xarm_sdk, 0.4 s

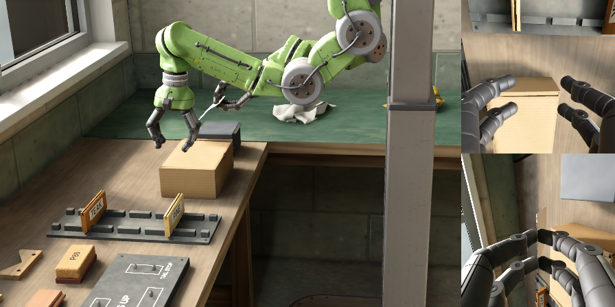R 392 -66 189, 84 -1 -54, -54 1 -84, 0, tips 18 -6 145, 18 5 145, -18 5 146, -18 -6 145. L 450 223 167, 10 0 -99, 99 1 10, 50, tips 18 33 146, 18 -33 147, -18 -33 147, -18 32 146. Base. Camera -35 1811 745, 20 -92 -35, -98 -19 -5
right.set_servo_cartesian([392.5, -65.9, 189.1, -122.8, 0.1, -90.6])
right.set_gripper_position(0)
right.move_thumb(18.3, -6.0, 145.3)
right.move_index(18.4, 5.2, 145.2)
right.move_middle(-18.4, 5.3, 145.7)
right.move_ring(-18.4, -5.9, 145.5)
left.set_servo_cartesian([449.7, 223.4, 167.5, 174.1, 0.0, 90.4])
left.set_gripper_position(334)
left.move_thumb(18.5, 32.7, 146.5)
left.move_index(18.4, -32.9, 146.6)
left.move_middle(-18.4, -32.6, 146.6)
left.move_ring(-18.4, 32.4, 146.3)
base.move(0.0, 0.0, 0.0)

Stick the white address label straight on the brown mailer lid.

right.set_servo_cartesian([404.5, 33.1, 181.0, -120.8, -0.2, -90.3])
right.move_thumb(18.3, 4.9, 139.9)
right.move_index(18.4, -11.1, 136.9)
right.move_middle(-18.4, -12.0, 136.4)
right.move_ring(-18.4, 11.3, 136.3)
left.set_servo_cartesian([449.4, 224.7, 166.9, 174.1, 0.1, 90.4])
left.set_gripper_position(333)
left.move_thumb(18.5, 33.2, 146.6)
left.move_index(18.4, -33.4, 146.6)
left.move_middle(-18.4, -33.0, 146.6)
left.move_ring(-18.4, 32.0, 146.3)
base.move(-0.1, 0.2, 0.0)
